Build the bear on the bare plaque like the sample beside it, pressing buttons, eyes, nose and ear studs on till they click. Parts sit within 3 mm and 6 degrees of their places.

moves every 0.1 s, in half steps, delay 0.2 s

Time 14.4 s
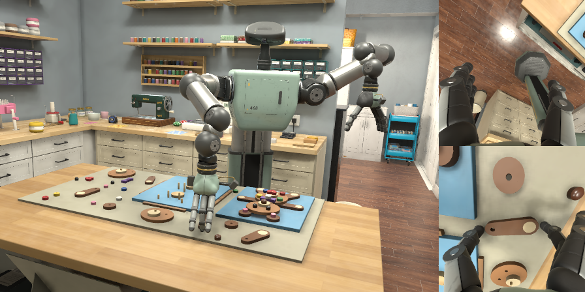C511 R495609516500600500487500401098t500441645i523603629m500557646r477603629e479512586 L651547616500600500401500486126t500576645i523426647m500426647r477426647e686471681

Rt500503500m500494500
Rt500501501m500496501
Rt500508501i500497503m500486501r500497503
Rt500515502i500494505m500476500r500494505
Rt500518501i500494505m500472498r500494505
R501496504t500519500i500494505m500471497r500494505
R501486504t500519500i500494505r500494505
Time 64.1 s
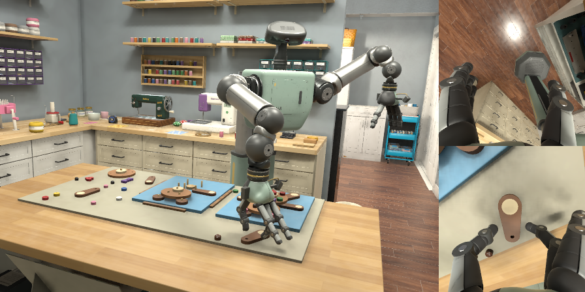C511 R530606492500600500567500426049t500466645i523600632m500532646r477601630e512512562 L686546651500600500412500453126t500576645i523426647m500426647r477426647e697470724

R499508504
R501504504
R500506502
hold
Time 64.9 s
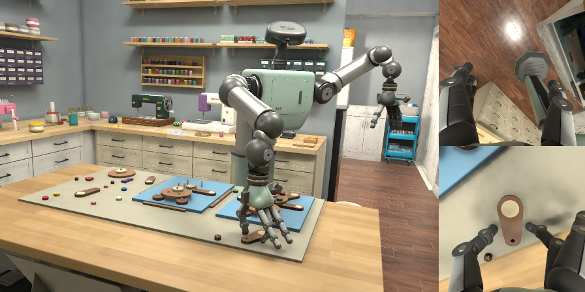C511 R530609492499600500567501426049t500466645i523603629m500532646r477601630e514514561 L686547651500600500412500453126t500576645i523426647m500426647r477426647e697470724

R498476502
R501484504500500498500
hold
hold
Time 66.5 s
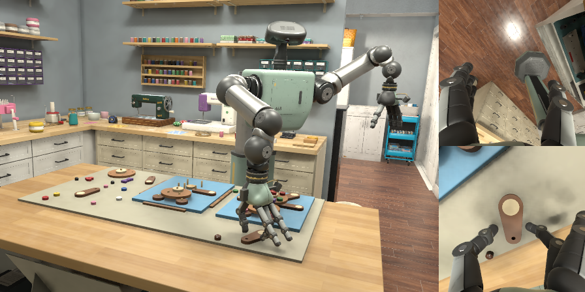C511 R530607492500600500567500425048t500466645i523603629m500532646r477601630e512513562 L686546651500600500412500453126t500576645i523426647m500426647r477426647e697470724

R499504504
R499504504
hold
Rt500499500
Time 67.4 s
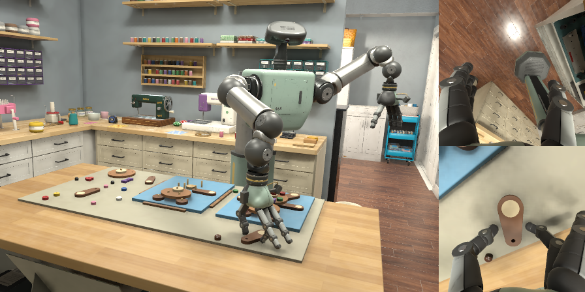C511 R530609492500600500567500426048t500466645i523603629m500532646r477601630e513514561 L686547651500600500412500453126t500576645i523426647m500426647r477426647e697470724

Rt500504500m500495500
Rt500504500m500495500
Rt500505500m500495500
Rm500495500
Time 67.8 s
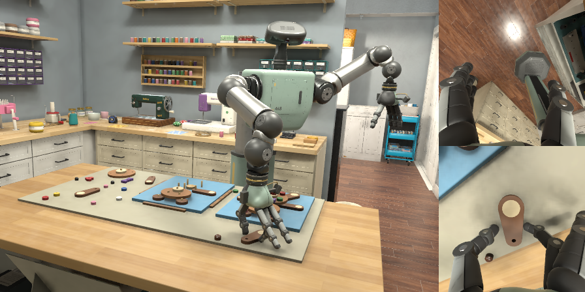C511 R530609492500600500567500425042t500468645i523603629m500528646r477601631e513514561 L686546651500600500412500453126t500576645i523426647m500426647r477426647e697470724

Rm500495500
Rt500505500m500495500
Rm500495500
Rt500505500m500495500
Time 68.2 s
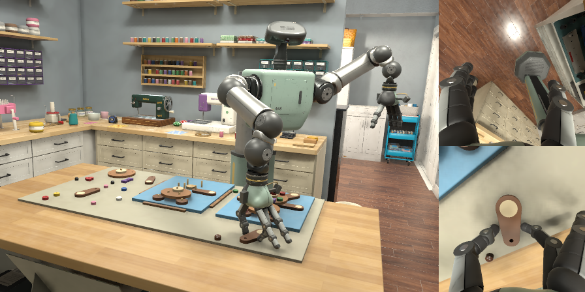C511 R530609492500600500567500425036t500468645i523603629m500522647r477601631e513514561 L686546651500600500412500453126t500576645i523426647m500426647r477426647e697470724

Rt500502500m500499500
Rt500507498i500498501m500491497r500501499
Rt500514496i500495504m500483493r500498502
Rt500519495i500494505m500477490r500495504
Ri500494505m500479491r500493506
R502502500t500518495i500494505r500492506
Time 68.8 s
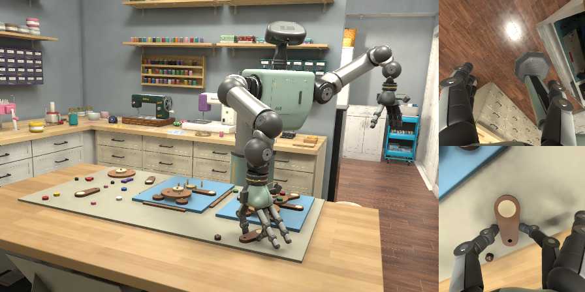C511 R530609492500600500567500425032t500469645i523600631m500518646r477600632e513514561 L686546651500600500412500453126t500576645i523426647m500426647r477426647e697470724

R502500500i500493505m500480492r500493505
R500492500i500493504r500494504
R500478500t500518495i500493504r500495503
R498460502i500493504r500496503
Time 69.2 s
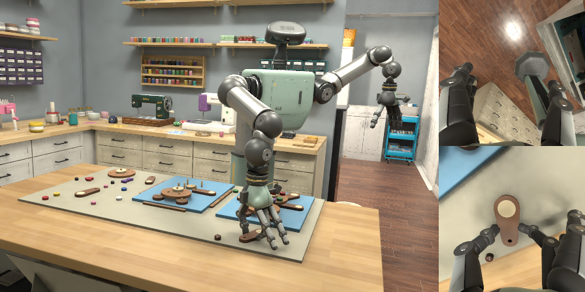C511 R530609492500600501567500425031t500469645i523594636m500518645r477592638e513514561 L686546651500600500412500453126t500576645i523426647m500426647r477426647e697470724

R499444504i500493504m500479491r500496502e494462501
R499436506i500493504e496462503
R499436504i500493504r500499500e502470502
R499444504r500498501
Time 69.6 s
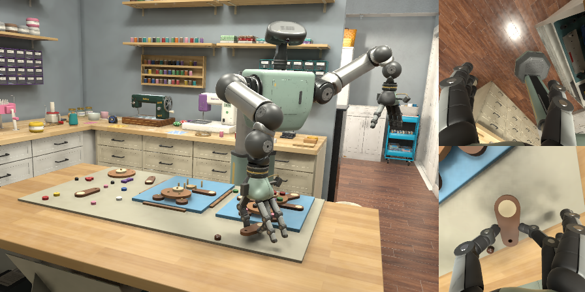C511 R530600492500600500567500426031t500470645i523584642m500518646r477586642e510507562 L686546651500600500412500453126t500576645i523426647m500426647r477426647e697471724

R498454502r500496502
R500470502
R501486504
Rr500497501
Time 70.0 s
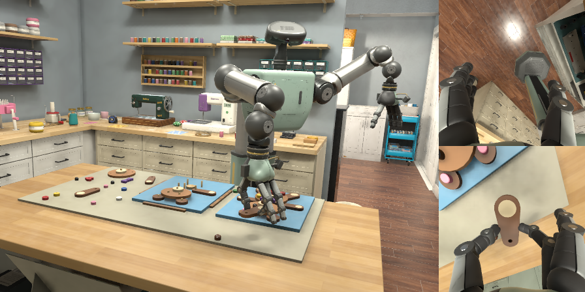C511 R530589492501600500567499425031t500470645i523579645m500518646r477584643e510503563 L686546651500600500412500453126t500576645i523426647m500426647r477426647e697470724

hold
hold
Rr500498501
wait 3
B499499497
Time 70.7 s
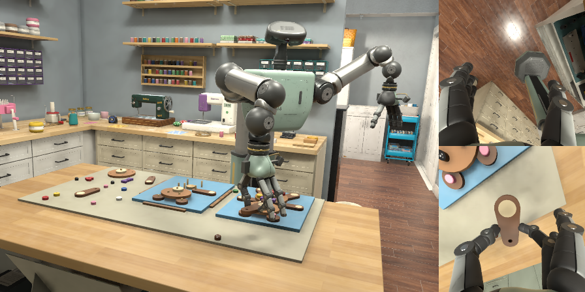C511 R530588492500600500567500425031t500470645i523578645m500518646r477578645e510502563 L686546651500600500412500453126t500576645i523426647m500426647r477426647e697470724

B496495489
B491489477
R493500505 B485483465
B480479453
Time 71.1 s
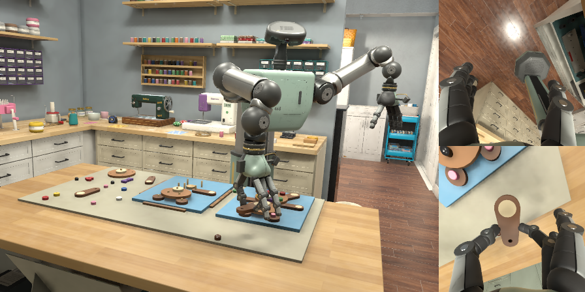C511 R525588493500600500565500424031t500470645i523578645m500518646r477577645e508502564 L684547649499600500411499455126t500576645i523426647m500426647r477426647e696470723

B476475444
B473471435
B471469431
B469468426
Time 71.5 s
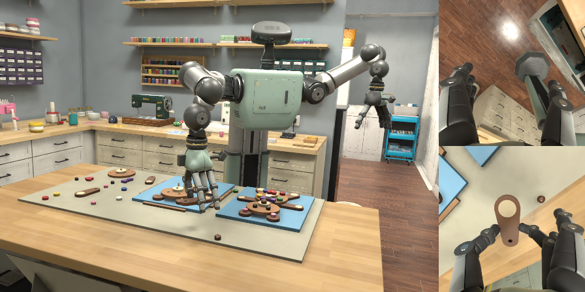C511 R481588506500600500553500415031t500470645i523578645m500518646r477577645e478502576 L662546635500600500405500469126t500576645i523426647m500426647r477426647e688470708

B468467424
B468467424
B469468426
B470470429
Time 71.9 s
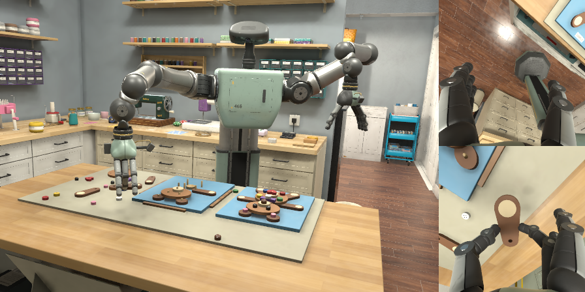C511 R423588535501600500532500405031t500470645i523578645m500518646r477577645e437502604 L628546620500600500400500491126t500576645i523426647m500426647r477426647e670470686

B473473437
R506496501500500502500 B477475444
B481479453
B486484465
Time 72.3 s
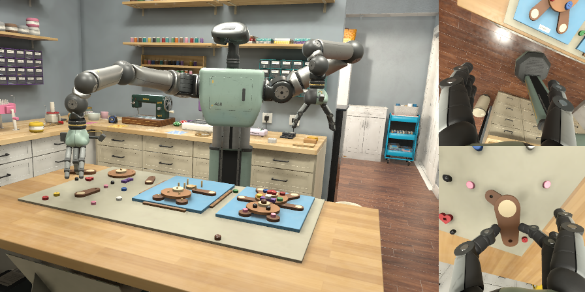C511 R376588574501600500512500401031t500470645i523578645m500518646r477577645e403502639 L595546615500600500401500511126t500576645i523426647m500426647r477426647e649470670

B491490477
B496495488
hold
R506496501
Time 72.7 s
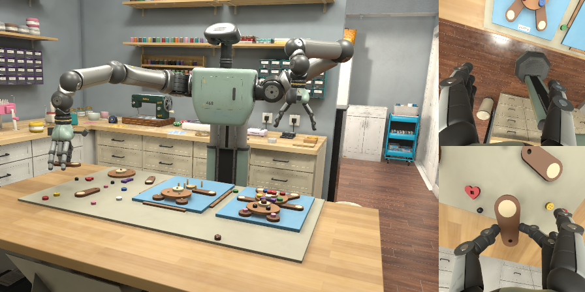C511 R357588594500600500502500400031t500470645i523578645m500518646r477577645e389502659 L579546614500600500402500521126t500576645i523426647m500426647r477426647e636470663

hold
hold
hold
hold
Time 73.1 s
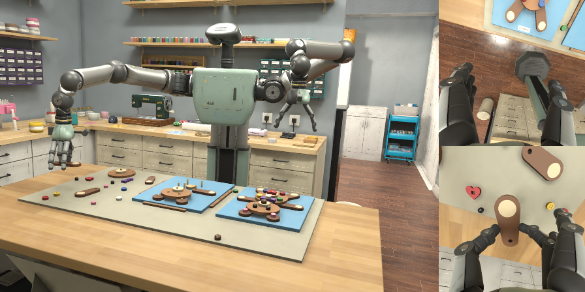C511 R358588594500600500502500400031t500470645i523578645m500518646r477577645e389502660 L580547613500600500402500521126t500576645i523426647m500426647r477426647e635470662

hold
hold
hold
R521498505500498500500
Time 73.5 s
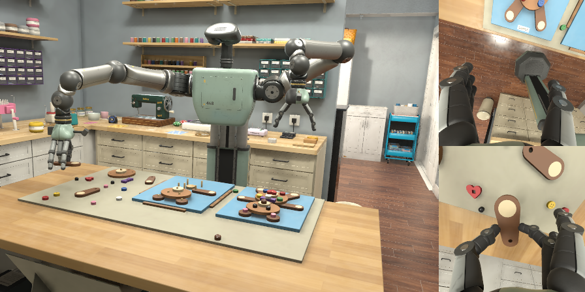C511 R357588594500600500502500400031t500470645i523578645m500518646r477577645e388502661 L579546614500600500402500521126t500576645i523426647m500426647r477426647e635470662

R543498505500496500500
R566496508500494500500
R588496508500492500500e486482525
R604496508500488500500e493476517
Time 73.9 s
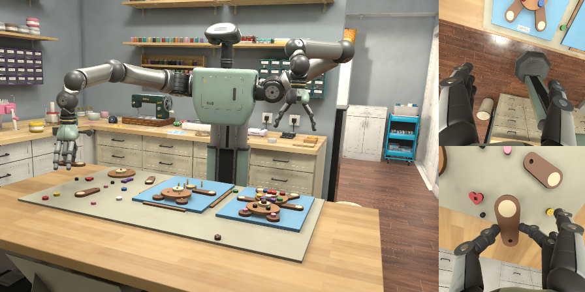C511 R364588595500600500504500400031t500470645i523578645m500518646r477577645e387501663 L579546614500600500402500521126t500576645i523426647m500426647r477426647e635470662

R615498510500486500500e499484506
R621500509500486498500e504492497
R621500509500484498500e512488488
R621498509500482500500e521478480
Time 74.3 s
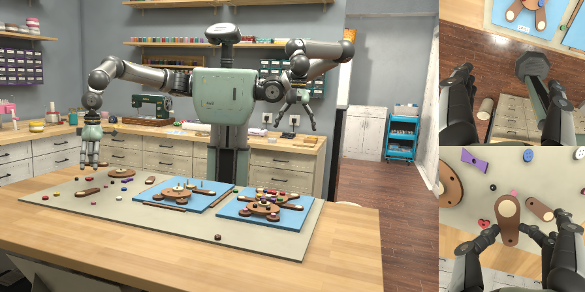C511 R390588596500600500515500401031t500470645i523578645m500518646r477577645e384497668 L580547614500600500402500521126t500576645i523426647m500426647r477426647e635470662

R621498509500482500500e528484471
R619498510500482498500e530490469
R619498510502480498500e535492464
R617498510502480498500e540494459
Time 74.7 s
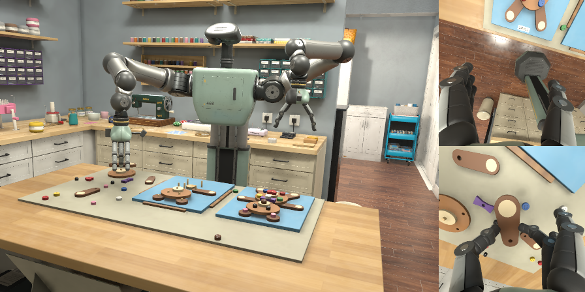C511 R413588598499600499527500404031t500470645i523578645m500518646r477577645e387493664 L580547614500600500402500521126t500576645i523426647m500426647r477426647e635470662

R617500510500480500500e546496456
R617498508500482500500e553498453
R619498510500482498500e556498455
R617498510500482498500e564498454
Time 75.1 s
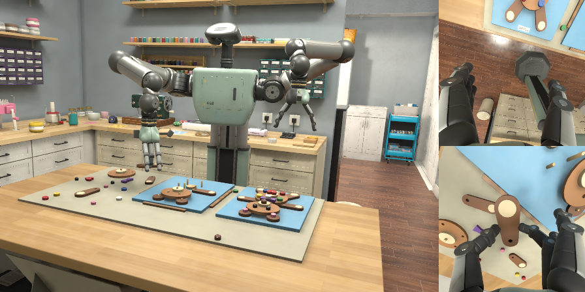C511 R440588600499600500541500409031t500470645i523578645m500518646r477577645e396491656 L580547614500600500402500521126t500576645i523426647m500426647r477426647e635470662

R617498510500484500500e572500452
R617500510500484500500e580496455
R617500508500484498500e589482462
R609500509500486498500e588484468
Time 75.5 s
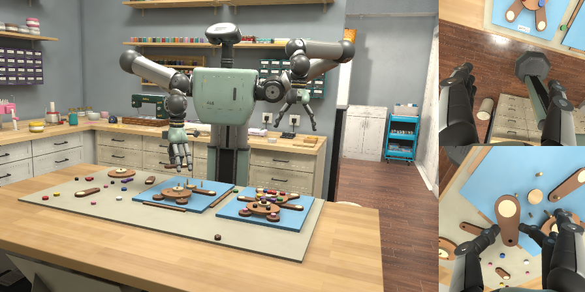C511 R466588601499600500552500415031t500470645i523578645m500518646r477577645e410491646 L580547614500600500402500521126t500576645i523426647m500426647r477426647e635470662

R601506509500490498500e583500471
R578522508500492498500
R551536504
R523538503
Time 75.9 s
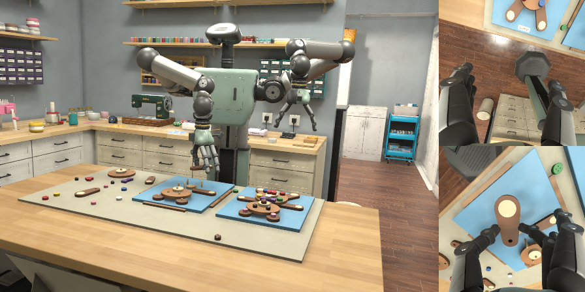C511 R490589603500600500560500420031t500470645i523578645m500518646r477577645e429488639 L580547614500600500402500521126t500576645i523426647m500426647r477426647e635470662

R505534503
R498518502
hold
hold
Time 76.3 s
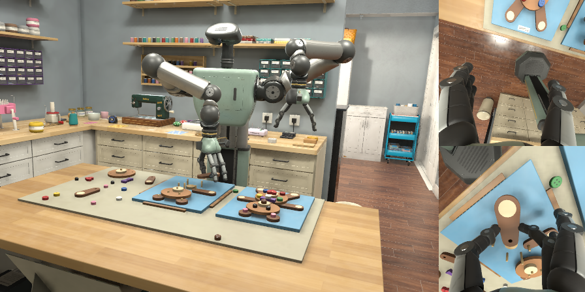C511 R494597603500600500561500421031t500470645i523578645m500518646r477577645e435494636 L580547614500600500402500521126t500576645i523426647m500426647r477426647e635470662

hold
hold
hold
R496498503
R494498503
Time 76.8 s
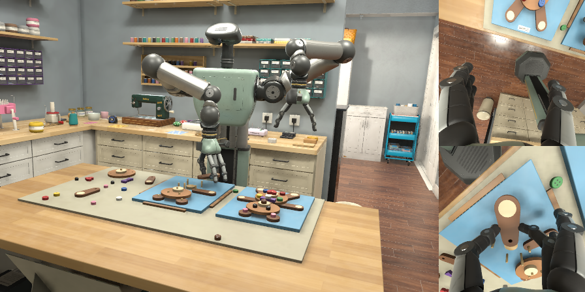C511 R495598603500600500561500421031t500470645i523578645m500518646r477577645e435494636 L580547614500600500402500521126t500576645i523426647m500426647r477426647e635470662

hold
hold
R498498502
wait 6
R500498500
R504500497502498500500
R506504497502496502500
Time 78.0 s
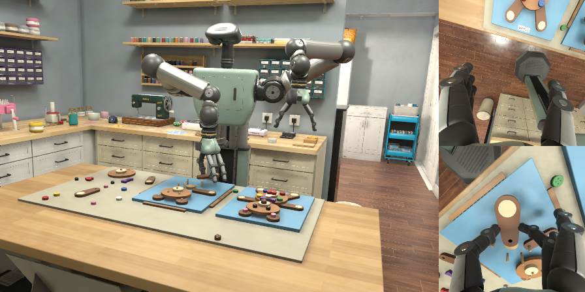C511 R494597603500600500561500421031t500470645i523578645m500518646r477577645e434494636 L580547614500600500402500521126t500576645i523426647m500426647r477426647e635470662

R505504495502496502500m500479492
R502504498
R498504502
R499506504
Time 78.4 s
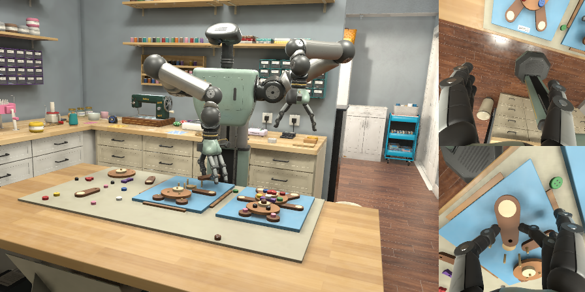C511 R495598602499600501563501422031t500470645i523578645m500518646r477577645e437495635 L580547614500600500402500521126t500576645i523426647m500426647r477426647e635470662

R498506502
R498508502
R498508502
R498508502
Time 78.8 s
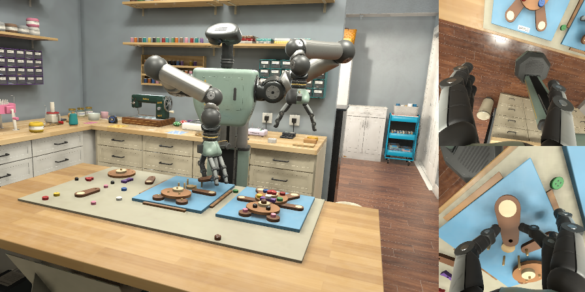C511 R495600601499600501563501422031t500471645i523578645m500519646r477577645e438496635 L580547614500600500402500521126t500576645i523426647m500426647r477426647e635470662

R498508502
R498508502
R498508502
R498508502
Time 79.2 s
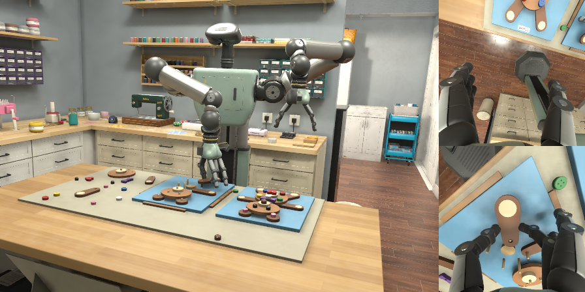C511 R495602602499600501563501422031t500471645i523578645m500519646r477577645e438497634 L580547614500600500402500521126t500576645i523426647m500426647r477426647e635470662

R498508502
R498508502
R498508502
hold
